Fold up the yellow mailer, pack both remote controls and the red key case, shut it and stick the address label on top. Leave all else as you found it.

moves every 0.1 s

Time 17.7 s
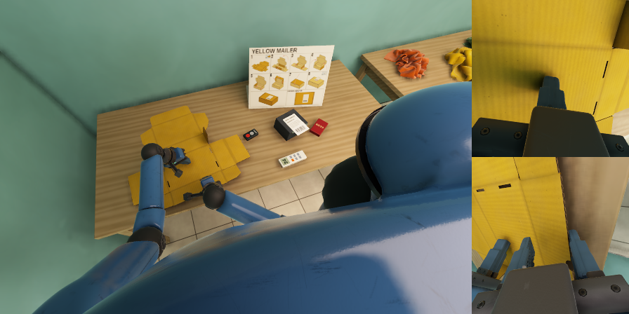C561 R473697328477585548537553423051e559648267 L447702358534588532584456531000e443641262

R495482513486499498481
R495482518484497500500
R494482522483495504500
R494487525485495507500
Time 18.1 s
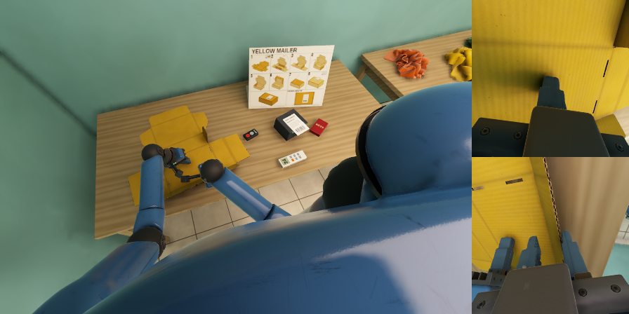C561 R471689333475594525540533415033e548649271 L447703359534588533584456531000e443641262

R494494528488496509500
R494501530491497510500
R494506530493497509500
R493512527495498505500
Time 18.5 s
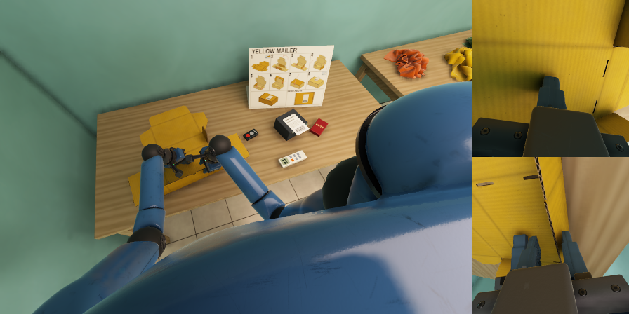C561 R468689345462592508542525413033e541648280 L447703359534588533584456531000e443641262

R493518522496500501500
R494523517497500499500
R495524511498500499500
R498523507499500499500
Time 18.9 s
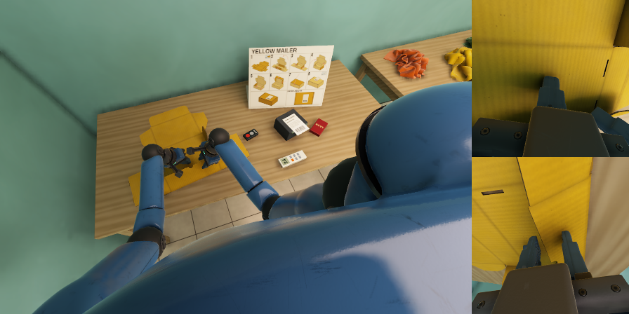C561 R465695353461592503542520412033e536646288 L447703359534588533584456531000e443641263

R499525506
R499525505
R499525504
hold
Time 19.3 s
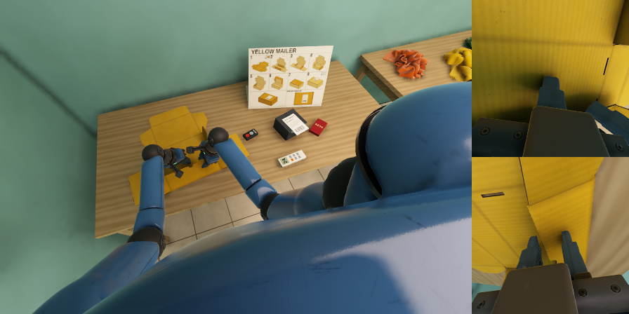C560 R465696354461592502542520412032e534646290 L447703360533588534584456531000e442641264

hold
R500521502
R500518502
R502508499501500500500
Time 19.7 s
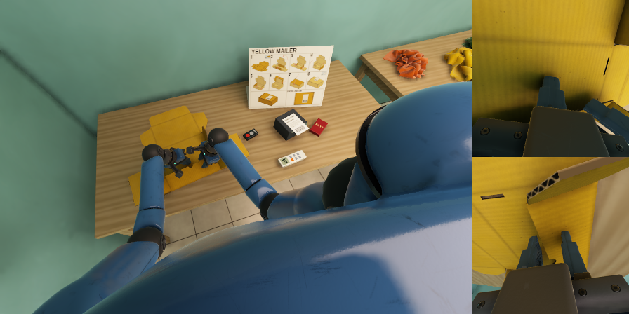C560 R465698354461592503542520411031e535646290 L447703359534588533584456531000e442641263

R504493494502500500500
R506482486
R508477479502500499500
R513481474501501496500 L499502500
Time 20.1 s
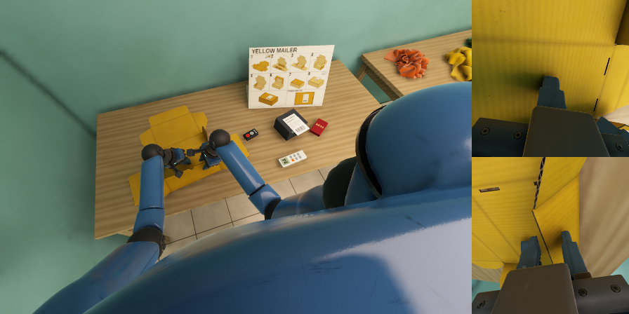C561 R468690348462592505542522412032e539647283 L447703358534588532584456532000e443641262

R520488472499502491503 L499497500500500500535
R527488478499503487500 L492483493499495500500
R533483487500504485500 L480465481497487500500
R537484494501510486500 L476463473494474500500
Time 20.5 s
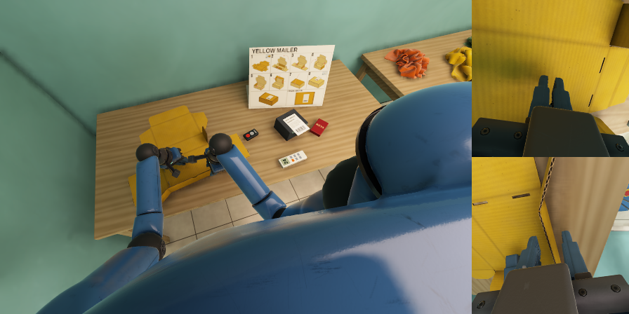C561 R479684338479598506541515410035e543648276 L443695353531589533581457540016e443643256

R538489498500517487500 L481475470491459500500
R538494500499522488500 L486485470490451499500
R537498501499525489500 L488490471489448499500
R536500502500525491500 L489491471489448499500
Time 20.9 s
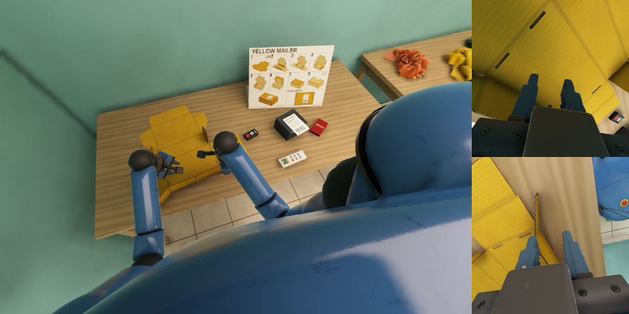C561 R496681339499600509513509401035e544648275 L436686341509594533533466588035e446646244

R534501502502524493500 L490491470489449499500
R525500500503518495500 L490491468489449499500
R511500499 L490491467489449499500
L490491464490449499500
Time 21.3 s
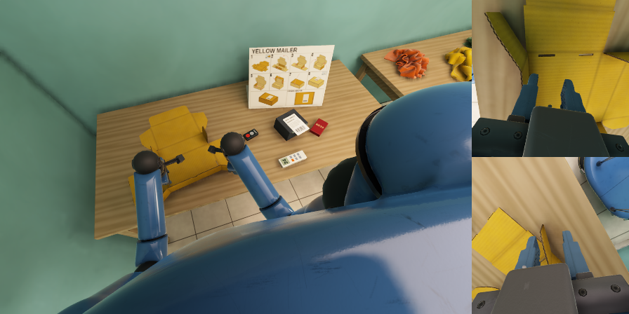C561 R506681339508599511489512401035e547649272 L432682326490598516459481589035e448647241

L489491459493450499500
L486496450495462500500
L483502442497480500500
L487503454498492500500
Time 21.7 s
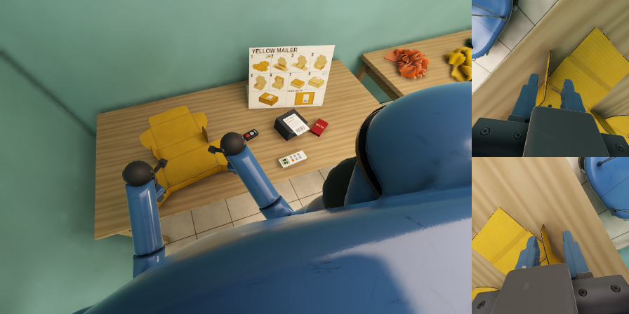C561 R506681339509599511489512401035e547648272 L426680305486599502418487556035e449648229

L495502479
hold
hold
hold
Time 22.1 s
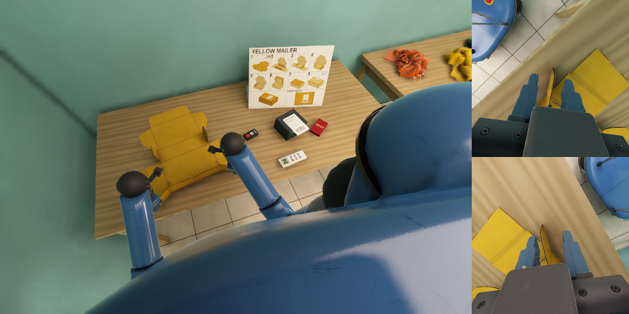C561 R506681339509599511489512401035e547649272 L424681300486599501417488554035e450649226

L500500501500500500500
R499500501500499500495 L499500501500500500495
R497504511499495499500 L497505506498501500500
R496510519498492498500 L496511511497501500500
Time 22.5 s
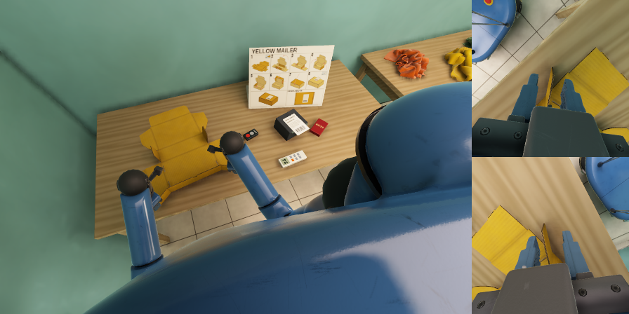C561 R505681341509599511492512401035e545648275 L424682301486599500417488555030e450649228

R496517516498495498500 L497517510
R497522508499499499486 L498522506499500500486
R499520502 L499520502
R500514499501500500483 L499514500500500500484
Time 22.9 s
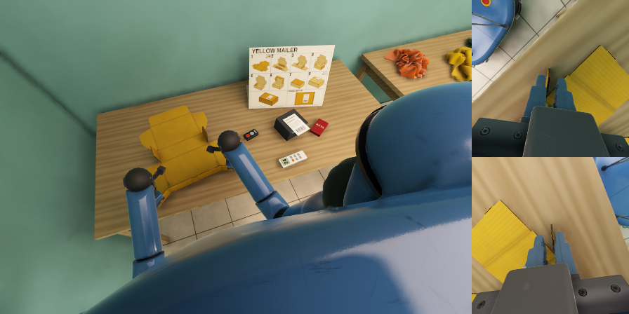C561 R504690345511599509497509400016e544648276 L423690304486599497417490555016e449648229

R500507499 L500507500
L500502500
hold
R500502502499497500500 L499502501499502499500
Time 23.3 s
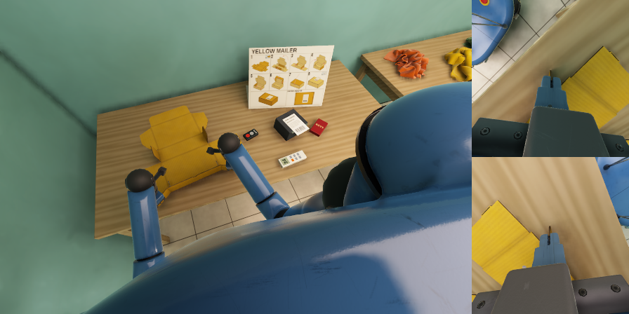C561 R504691346510599510497511401002e544648277 L423691305485599498417489555002e449648230

R500501508498488498500 L494501505497512499500
R498500516497477496500 L489500511495524500500
R493500524496462495500 L485499520494538500500
R488500529497450495500 L484500528495550500500
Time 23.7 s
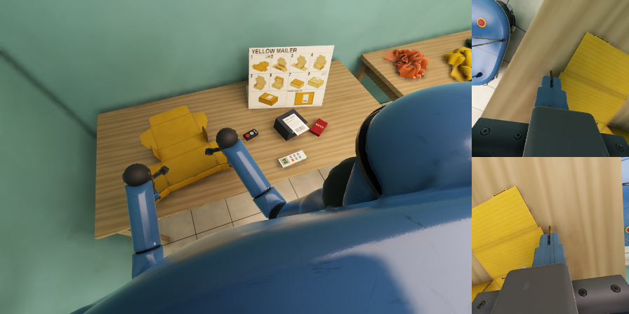C561 R503690353512599511532507406002e540648282 L418691310484599496441493581002e447648236

R481501528498446497500 L489501532497555501500
R477502524499445498500 L495501533499556501500
R473502517500445499500 L503502532499556501500
R470502511501445499500 L510501531499556501500
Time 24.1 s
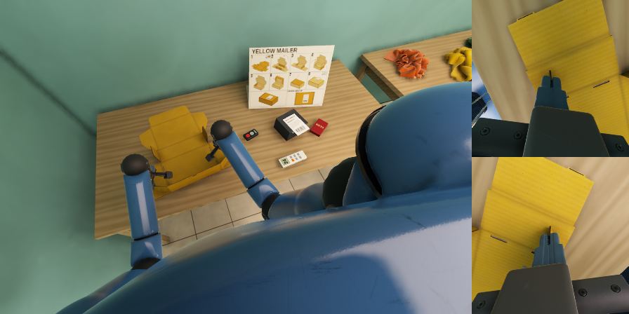C561 R495690362507598517587503451002e536646288 L415690321482598506510496599002e446647243

R468502504501445499500 L517501528499556502500
R467502497501445499500 L522501524499556502500
R468502490501445499500 L526502519499556502500
R471502485501445499500 L530502514499556502500
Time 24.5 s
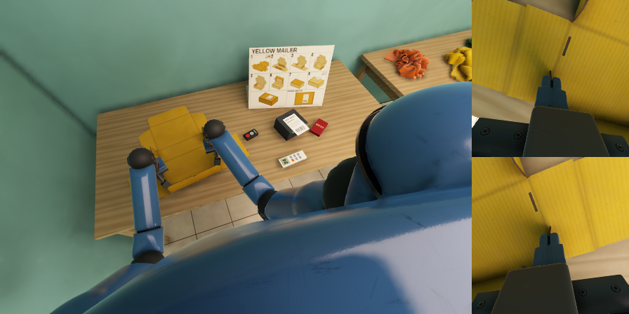C561 R479690362492598517591500542002e533645290 L423690334490598517587500549002e446646247

R475502479502445499500 L532502507499555502500
R479502475502446499500 L532502501499554502500
R485503473501448499500 L530503495499552501500
R491503473501452499500 L527503490499549501500
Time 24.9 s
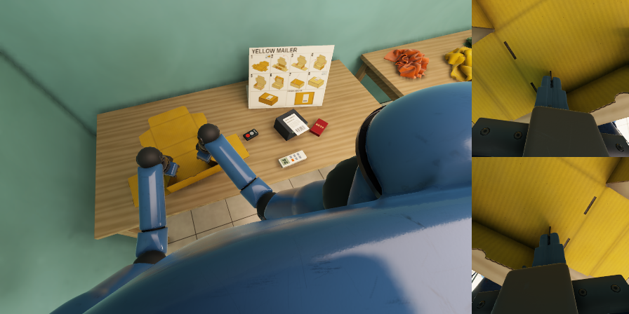C561 R470690352483598509532497595002e532646289 L437690336503598519595503470002e447646247

R496503475501458499500 L521503488499542502500
R499503479500466499500 L515503487499535502500
R500503486500477499500 L509503490499524501500
R501503492500487499500 L504503494499513501500
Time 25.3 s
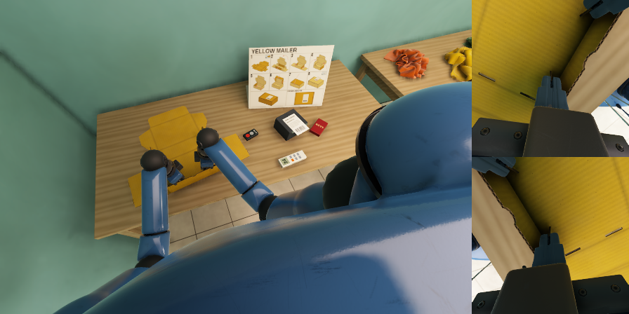C561 R469690344482598501482496598002e533646286 L445690331510598516568505427002e448647244

R500502496 L501503497499506501500
R500502498500498500500
hold
R499502502500504500500 L497502501499497501500
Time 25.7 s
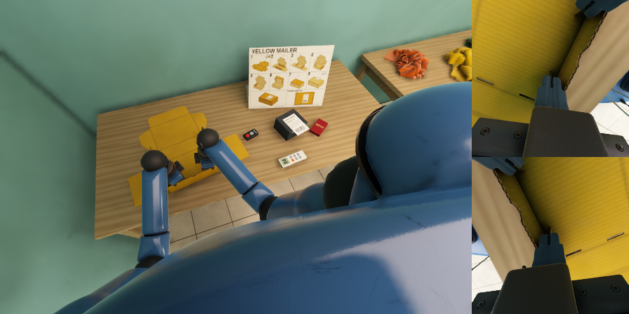C561 R470690343482598500477496597002e534646286 L445690331511598515565504424002e448647244

R498502510500518500500 L490502507500483500500
R499502519499533501522 L483502512500467499522
R503501526499545501500 L475502513500455499500
R508501530499552502500 L470501511500449499500
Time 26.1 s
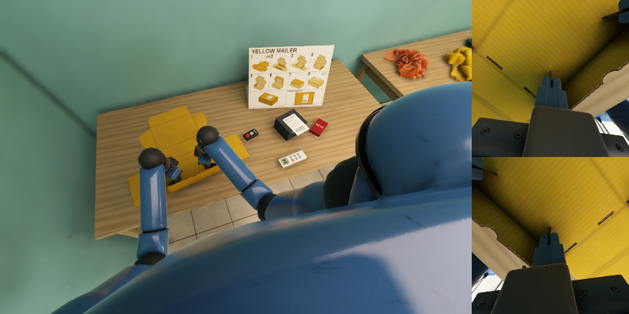C561 R470690350483598507522497598002e532646288 L439690335505598518591503460002e447646247

R514501528499553502500 L468501505501448498500
R517499523500549502500 L470499501502450499500
R519499517500543501500 L475499495501456499500
R517499513499536501500 L480499494501465499500
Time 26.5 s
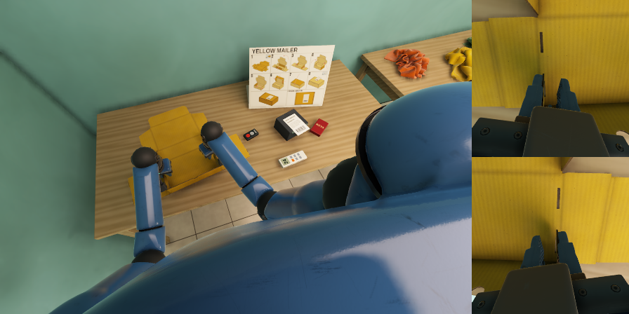C561 R477690361489598516582500557024e533645290 L426690335493598518594500533024e446646247

R510499513500523501500 L485499500501478499500
R501501516500510500500 L487501509500490500510
R490507526500499500500 L484509523497501499500
R483510531500492501500 L480515534494508497500
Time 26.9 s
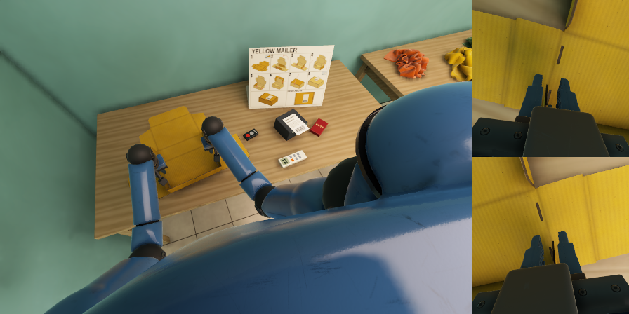C561 R478691367492598518592501538024e530643296 L420691338490598517586500551024e443644254

R478505520499492506500 L479513539493506497500
R475499504499495512500 L481509538493502497500
R473498493498497514476 L485506534494501496500
R472500486496497513500 L488502527497500494500
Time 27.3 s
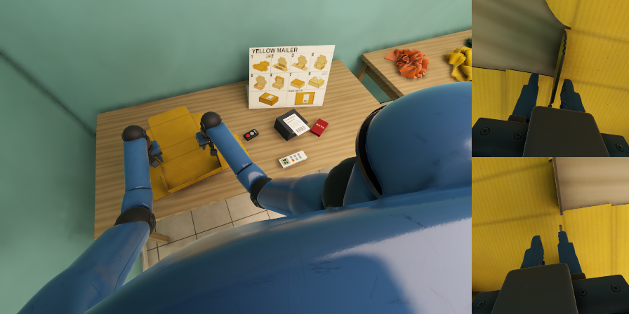C561 R467693372476596514587514547024e528642299 L411697356498600505589500545034e435631276

R470501483495497511500 L490500523499500493500
R468502482495497511500 L491501522500500493500
R458507477494496513500 L493501517500500495500
R443513470492495516500
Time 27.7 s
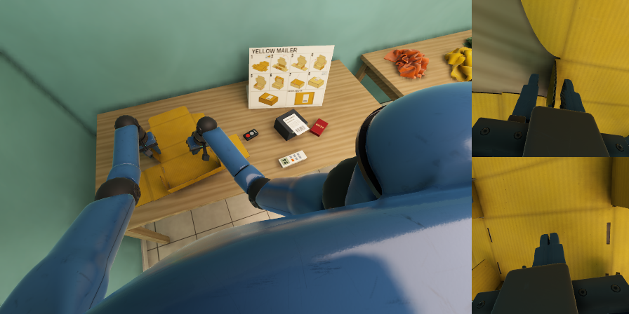C561 R454694366461592506581531549001e525641299 L407697365507600504589492545034e428617290

R452515474493496513500
R479516487497499506500 L500500499500500500500
R496514497500500502500
R501512500
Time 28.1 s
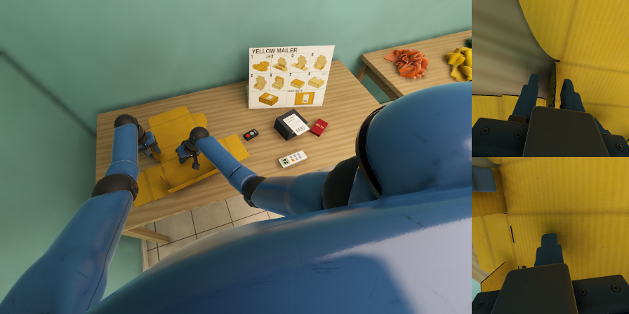C561 R439701357449586498574546549000e522640300 L407697366508600504589491545034e428616291

R502507501
L500500500
R501504500
hold
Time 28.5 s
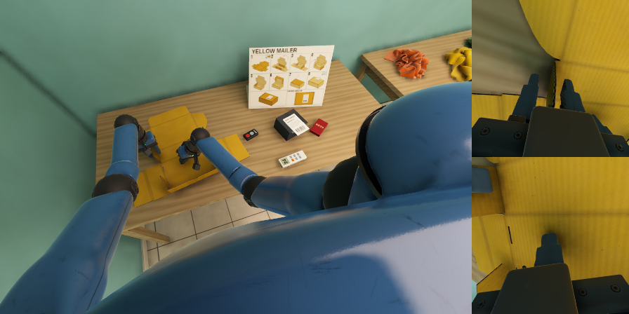C561 R438702357448585498573546550000e522640300 L407697366508600504589491545034e427616291

L500500501500500500482
L501501500
L502503500
L502503500500499500500
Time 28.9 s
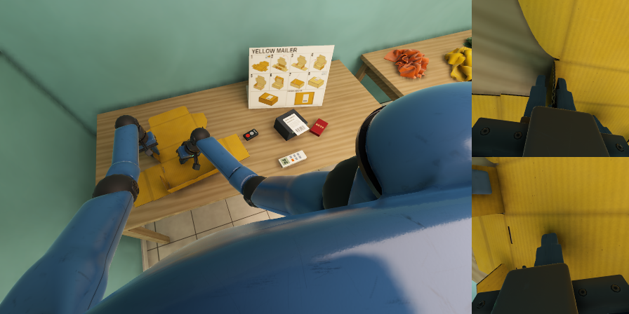C561 R438702357448585498573546550000e522640300 L407698366508600504589491545016e427616291

L501501501500499500484
hold
hold
L501499499
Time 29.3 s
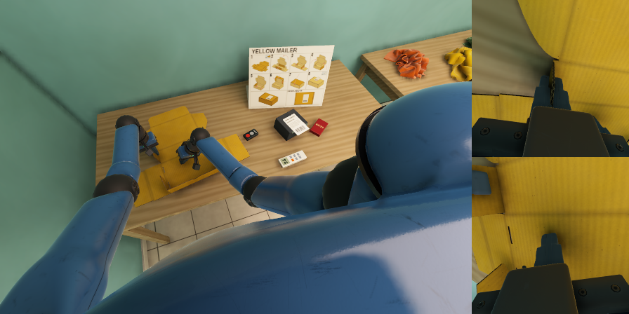C561 R438702357448585498573546550000e522640300 L407698366508600504589491546006e428616291

L502496495502501501500
L505494490504502502500
L508492484505502503500
L511492480505503503500
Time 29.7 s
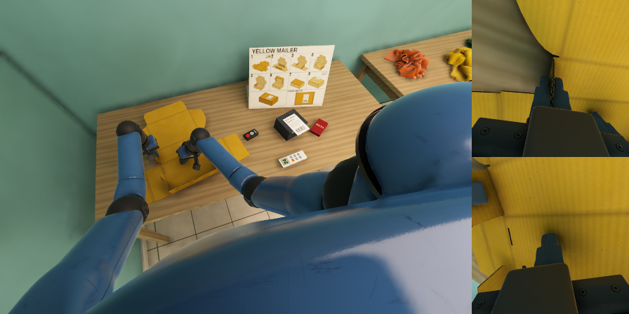C561 R439702357448586497573546550000e522640300 L409696362503599512589492545007e432627280

L513494477506504504500
L514499476506505504500
L514505475505505505500
L514511475503504505500
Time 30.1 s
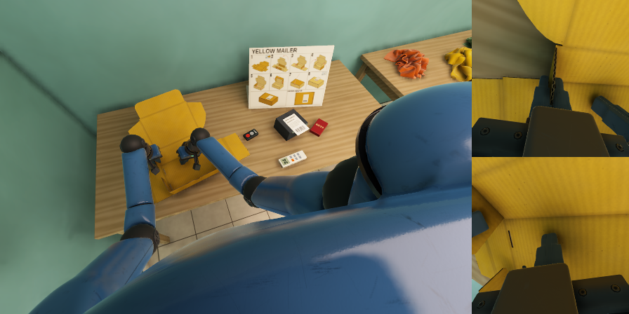C561 R439702357448586497574546549000e522640300 L413694353495597526591494541008e439639264

L513516475500504504500
L511520478
L509522481496503502500
L507524484495503503500
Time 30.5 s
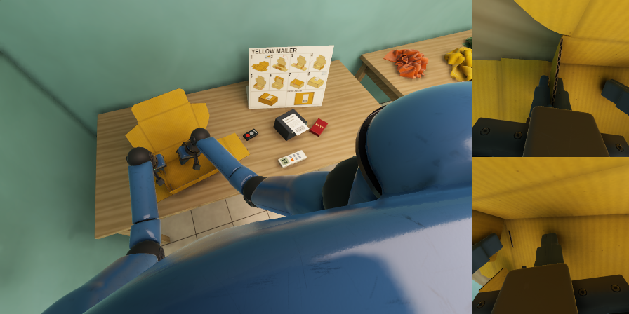C560 R438702357448585497573546550000e521640301 L417698346491596528592497539008e442644254

L505525488
L503523493
L501521497
R500501501
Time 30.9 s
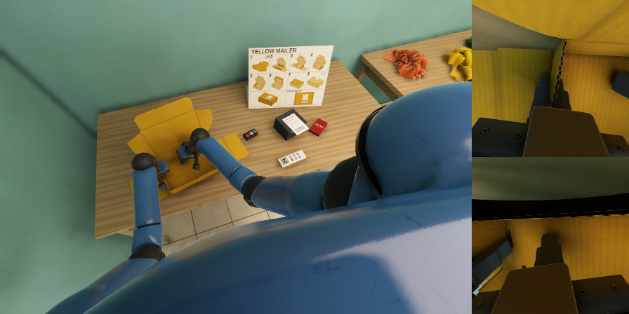C560 R438702358448585498573546550000e521640302 L418702344490596527592499538007e443645251

R501496498
R507480497500499499500 L499509502
R516459497 L500505500
R527452498501501498500 L500504500
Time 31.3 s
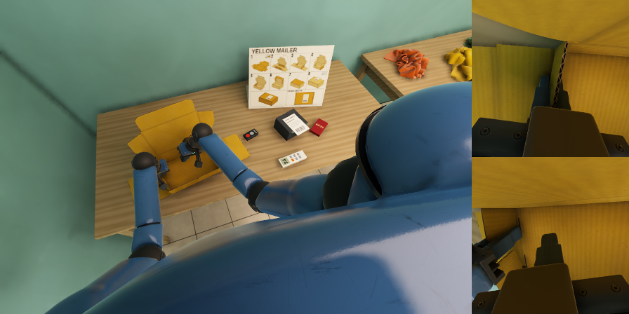C561 R444689355449586498574545551000e525642297 L419702343490596525593499538006e444645251

R536454502501502497500
R544466510500503498500
R551482518499503499500
R556492523499503499500
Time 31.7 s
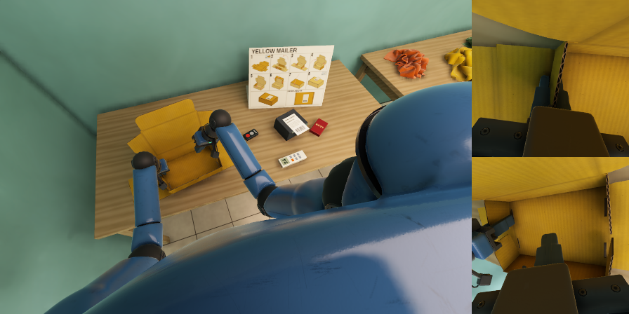C561 R464677361451587501577543547000e533644294 L418702343491596525593499538006e444645251

R557496525500504499500
R557499524500504499500
R557501523499504499500
R556506523499503499500
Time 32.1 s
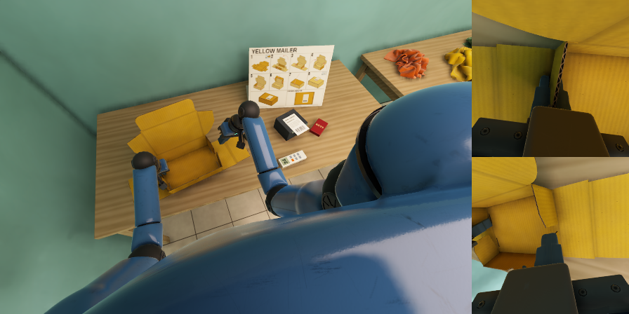C561 R486676369451587503579543543000e540645295 L418702343491596525593499538006e444645251

R556513522500502499500
R554520521
R552527519
R543536515
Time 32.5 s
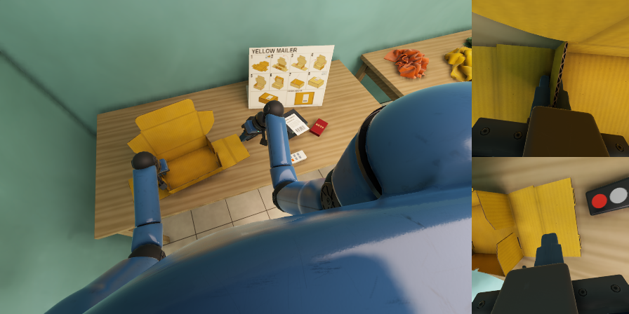C561 R512686379451587504580543542000e545645298 L418702343491596525593499538006e444645251

R532545510
R519536506
R507517503
hold
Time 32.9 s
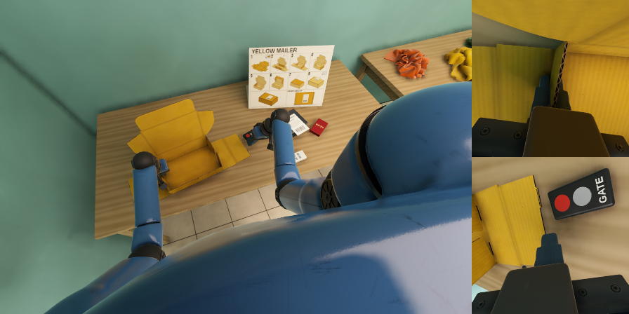C561 R519698381452587504580543542000e548644299 L418702343491596525593499538006e443645251

R499500500
hold
R499504501 L500504499500500497500
R499509502 L500504499502500494500
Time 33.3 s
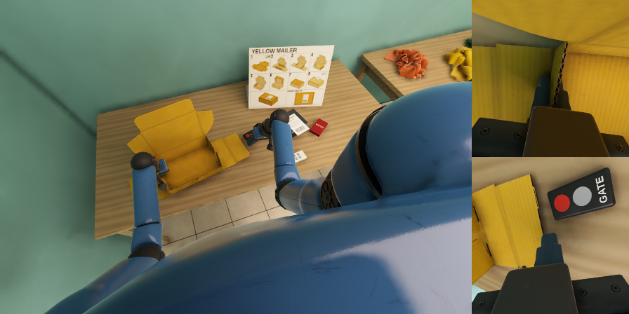C561 R519699381452588504580542542000e547644299 L418702343493596526593496538006e443645251

R498509501500499500500 L500504499503500492500
R496507499 L500504499503500492500
R492504496 L500504500502500494500
R487502493499500501500
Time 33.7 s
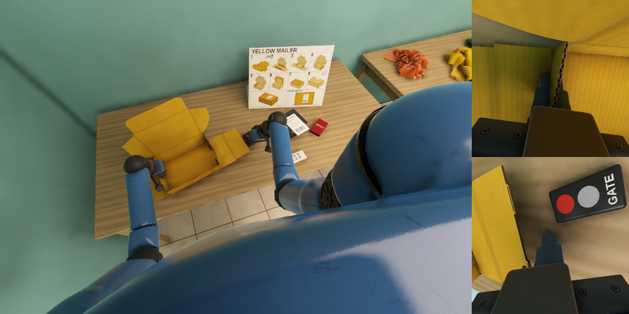C561 R516702380452587503580543542000e547644299 L418702343501595530592487537006e442645249

R488496495500501504500 L500504500499500500500
R493490498503503508500 L500504500497500504500
R496485498503504510500 L501504500496500506500
R493481496501504512540 L501504500496500506500
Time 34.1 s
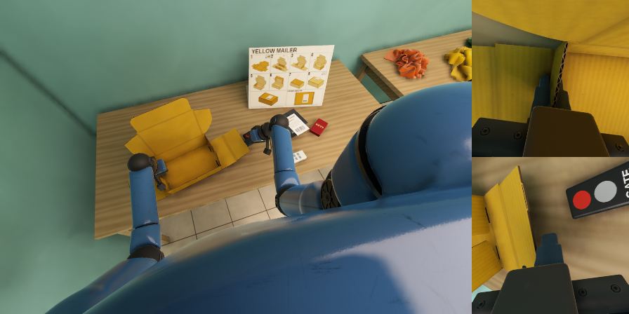C561 R513697379441581508576551540000e547646295 L418702343495596527592494538006e443645250

R487477494498503513540 L500504499496500506500
R482476491496502514540 L500504499495500507500
R474478488495501514540 L500504499496500506500
R467482484494500512540
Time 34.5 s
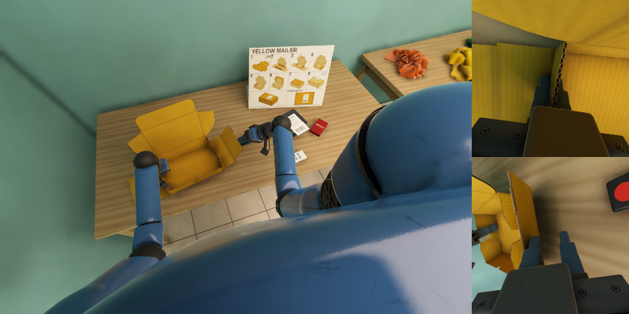C561 R504687374426567506565568534035e548646291 L419702343489596524592501539007e444644251

R473487486496500508540
R488495493498500503534
hold
R500500501
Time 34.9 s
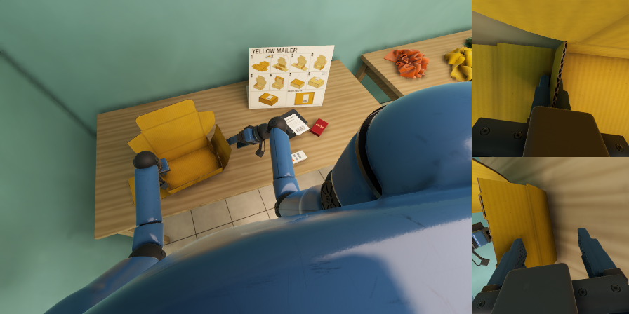C561 R499685371423564503562572532076e547647289 L419702343489596525592501539007e444645251

hold
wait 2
R499500501
hold
hold
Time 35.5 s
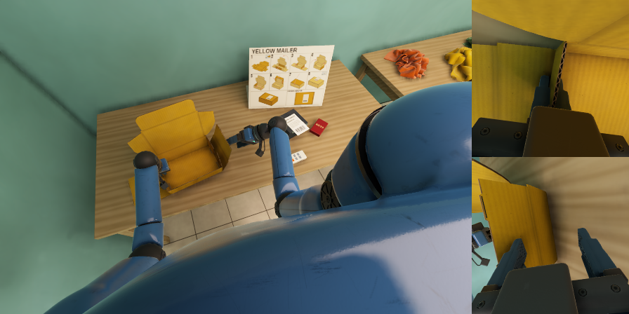C561 R499684371423564503562572532076e547647289 L419702343489596524592501539007e444644251

R496500499500500501497
R479498493497499503500
R462496486494497504490
R457498485495496500500
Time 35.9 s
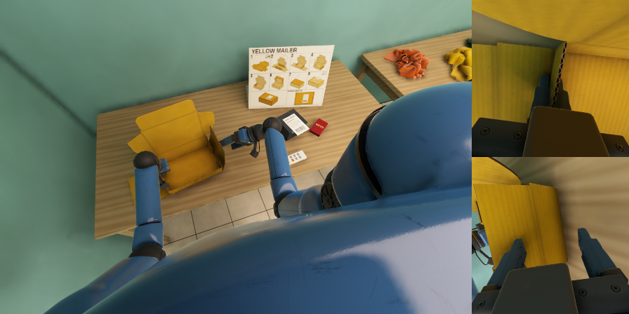C561 R490683368421561499558576530072e545647289 L418702343489596524592501539007e444644251

R460502487498495495490
R467505491501495490500
R475507495503497486495
R483509497508499481500
